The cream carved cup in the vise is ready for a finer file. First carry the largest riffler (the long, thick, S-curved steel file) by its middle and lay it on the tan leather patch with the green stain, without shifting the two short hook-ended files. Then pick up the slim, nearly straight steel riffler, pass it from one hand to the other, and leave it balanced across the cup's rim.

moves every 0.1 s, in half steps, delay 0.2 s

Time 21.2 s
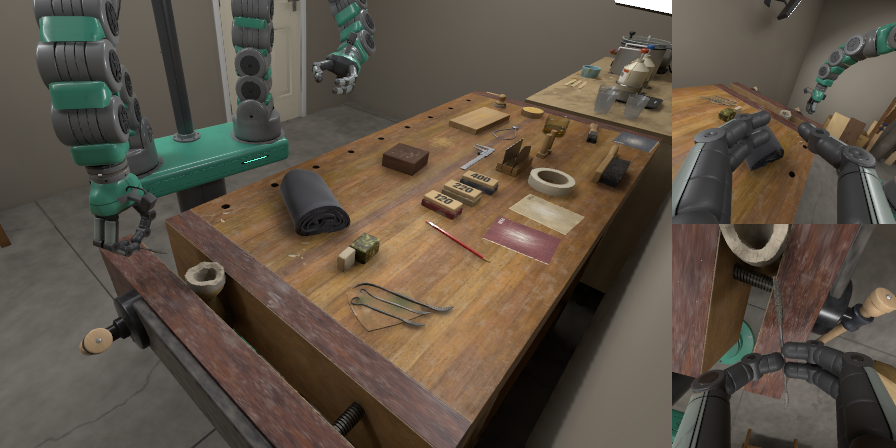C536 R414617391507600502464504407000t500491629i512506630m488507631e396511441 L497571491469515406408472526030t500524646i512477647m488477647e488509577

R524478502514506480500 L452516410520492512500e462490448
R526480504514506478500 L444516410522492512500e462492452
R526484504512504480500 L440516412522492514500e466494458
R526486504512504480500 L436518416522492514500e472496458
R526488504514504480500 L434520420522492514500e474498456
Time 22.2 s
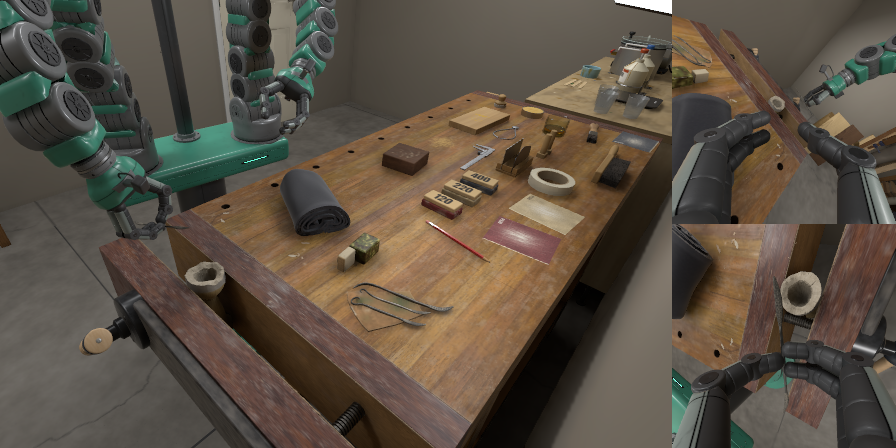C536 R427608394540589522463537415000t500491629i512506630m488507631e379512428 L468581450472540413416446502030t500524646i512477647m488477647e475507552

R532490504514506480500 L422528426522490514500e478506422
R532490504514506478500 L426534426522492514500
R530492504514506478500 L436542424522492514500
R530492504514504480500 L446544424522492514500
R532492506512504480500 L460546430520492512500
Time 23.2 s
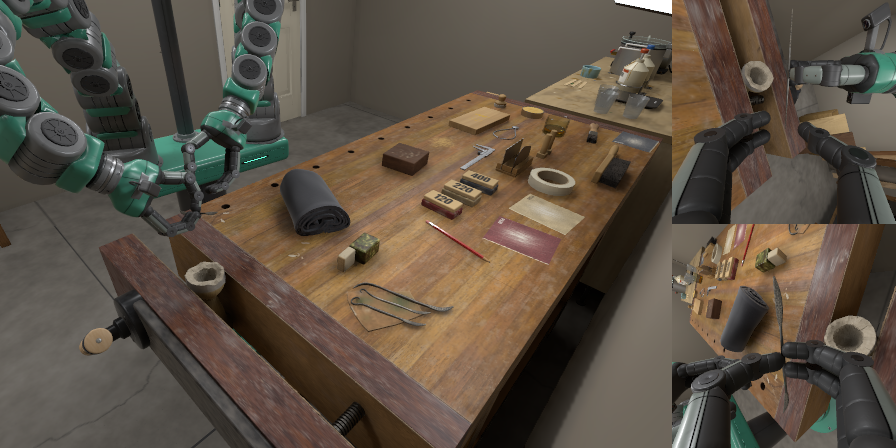C536 R444603397570563534474566430000t500491629i512506630m488507631e369522417 L439600416471563428431434471030t500524646i512477647m488477647e459512512

R500500500
hold
hold
L498508490t500497500i500503500m500503500
L492518478t500496499i500503499m500503499
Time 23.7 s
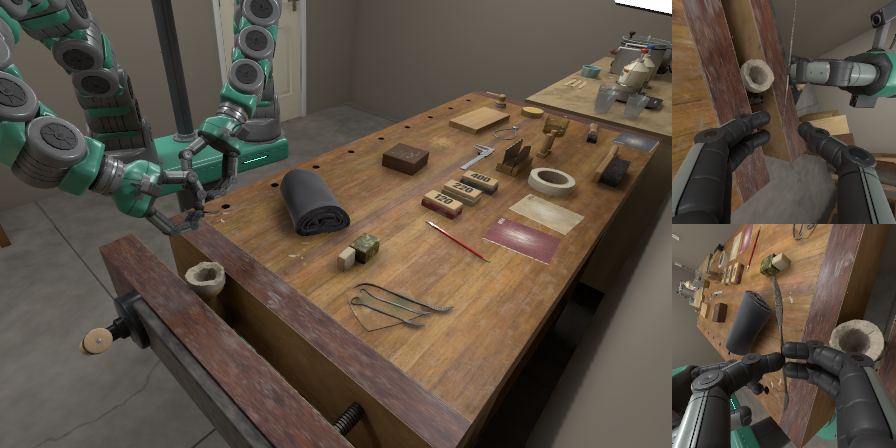C536 R444603397570562535475567430000t500491629i512506630m488507631e368522417 L438601416471562428431433470030t500524646i512477647m488477647e459513511

L490526470t500489496i500509497m500509497
L490526470t500499500i500501500m500501500e506524466
L490522474t500493498i500505499m500505499
L492518482t500502502i500499502m500499502
L494510492t500497499i500503499m500503499
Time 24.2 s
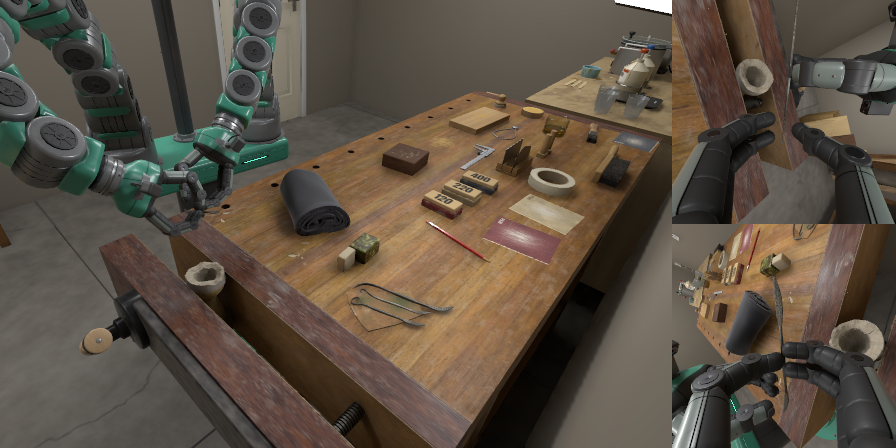C536 R444603397570562534475567430000t500491629i512506630m488507631e368522417 L436606409471563428431434470018t500517644i512482646m488482646e460518504

Lt500503502i500498501m500498501
L500500500t500503501
Li500498501m500498501
Lt500498500i500502500m500502500
Lt500495500i500505500m500505500
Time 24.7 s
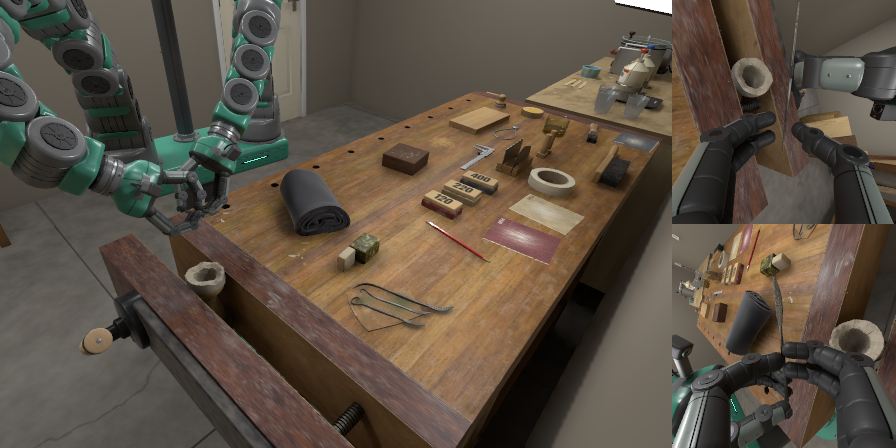C536 R444603397570562535475567430000t500491629i512506630m488507631e368522417 L435608408471562428431434470020t500519645i512482647m488482647e461519503

hold
Lt500495500i500505500m500505500
Lt500495500i500505500m500505500
Lt500495500i500505500m500505500
Lt500495500i500505500m500505500
Lt500495500i500505500m500505500
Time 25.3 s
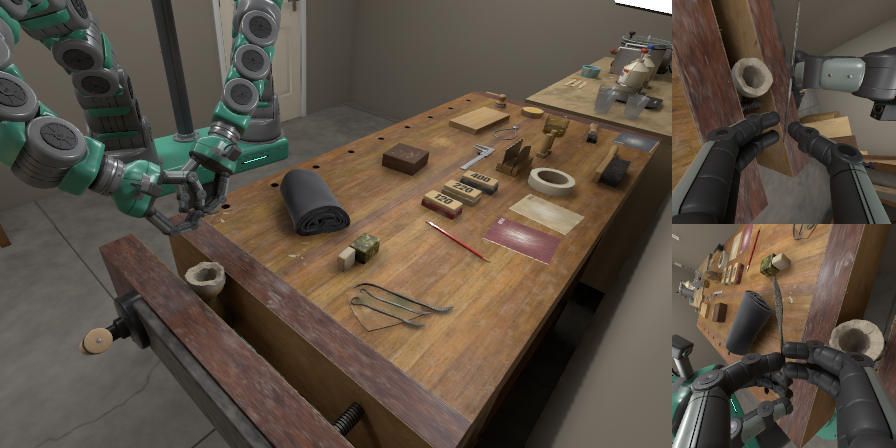C536 R444603397570562535475567430000t500491629i512506630m488507631e368522417 L435608408471562428431434470004t500511645i512490647m488490647e461519503

Lt500499500i500502500m500503500
Lt500497498i500502499m500502499
Lt500493496i500504497m500505497
Lt500491495i500505497m500506496
Lt500492496m500506497
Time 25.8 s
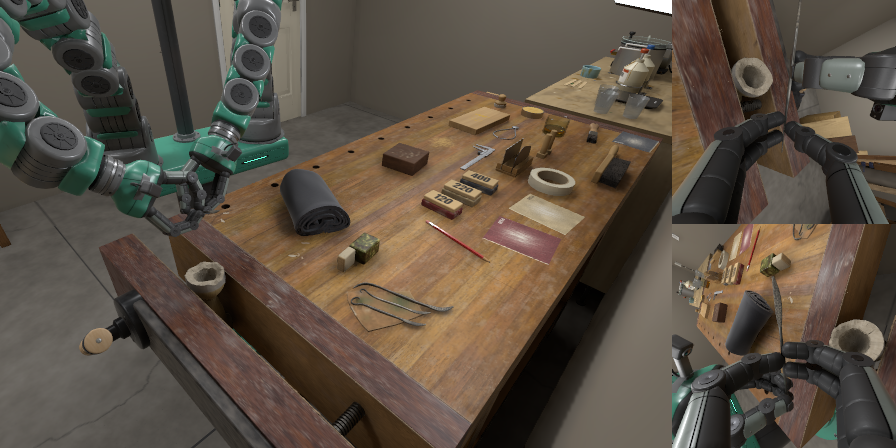C536 R444603397570562535475567430000t500491629i512506630m488507631e368522417 L435608408471562428431434470000t500509645i512493646m488492647e461519503

Rt500505497m500496498 Li500505498
R500500500t500502499i500498499m500499499 Lt500492497
Rt500499500i500501500m500501500
Rt500498500i500502500m500502500
Rt500497500i500503500m500503500
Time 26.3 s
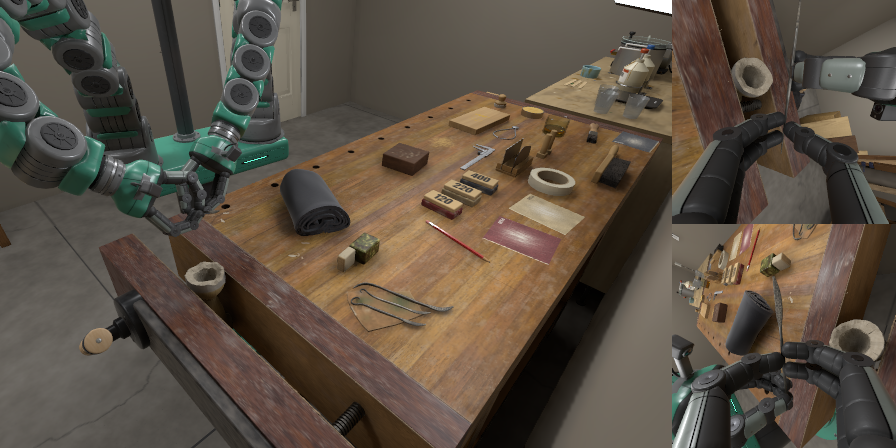C536 R444603397570562534475567430000t500491630i512506630m488507631e368522417 L435608408471562428431434470000t500508645i512493646m488492646e461519503

Rt500496500i500504500m500504500
Rt500492500i500509500m500509500
Rt500488501i500513500m500513500
Rt500484500i500517500m500516500
Rt500486500i500515501m500515500
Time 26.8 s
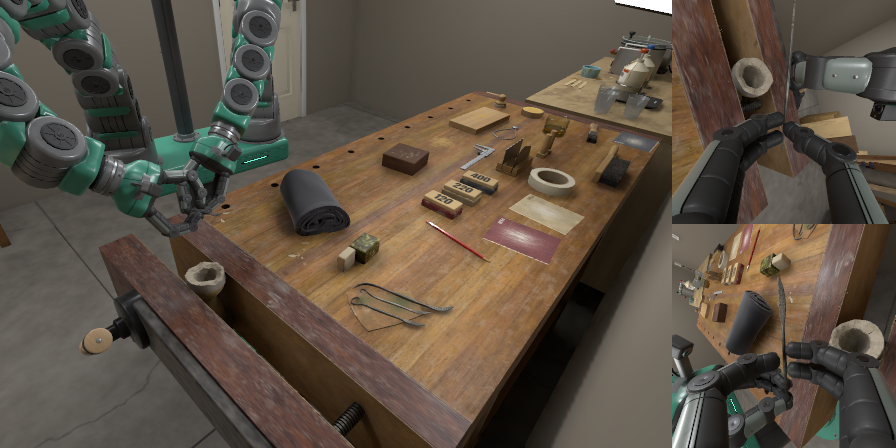C536 R444603397570562535475567430012t500484630i512513630m488513631e368522417 L435608408471562428431434470000t500508645i512493646m488492646e461519503

hold
Ri500505500
hold
hold
hold
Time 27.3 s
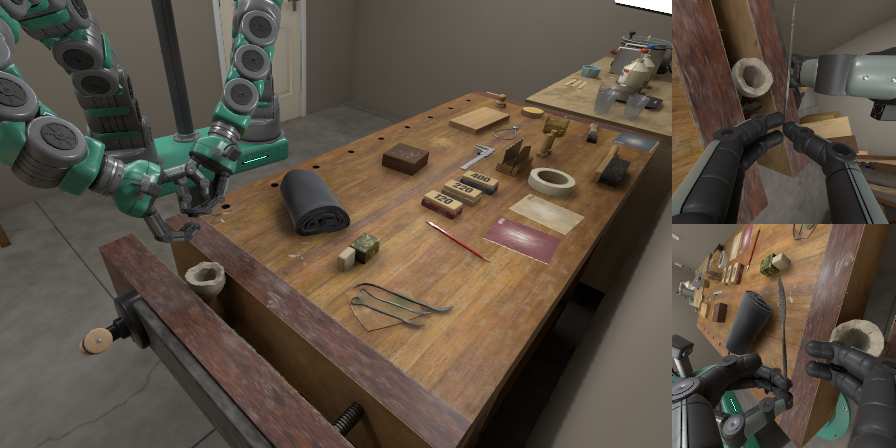C536 R444603397570562535475567430044t500468630i512530631m488530631e368522417 L435608408471562428431434470000t500508645i512493646m488492646e461519503

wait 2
R494494498
R484486494
R472476486
R462468482 L500500498
R456462484 L500504490508498502500
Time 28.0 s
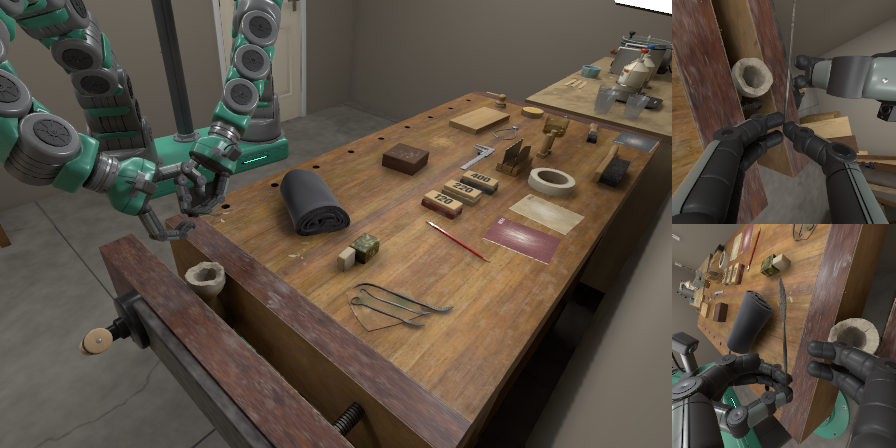C536 R440599395570562534475567430045t500468630i512530631m488531631e366521417 L435608408471562428431434470000t500508645i512493646m488492646e461519503

R452462486 L500508484516494502500
R446462486 L500514480522494500500e406492460
R436458490 L498514476526492500500e414506458
R432456494 L498520476528490500500e428518456
R430458494 L498522474530490500500e444528454
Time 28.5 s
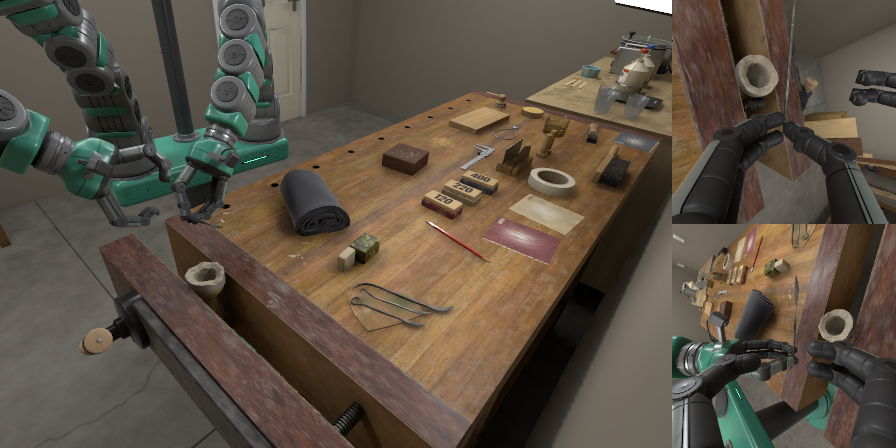C536 R425588392571562534475567430045t500468630i512530631m488531631e356516419 L435611403474574438433440456000t500507645i512493646m488492646e444518495

R434460496 L500526474532490500500
R444466496 L498526472532488502500
R458476498 L496524472532488502500
R478486500 L496526474532490502500
R492496500 L500526476532490502500
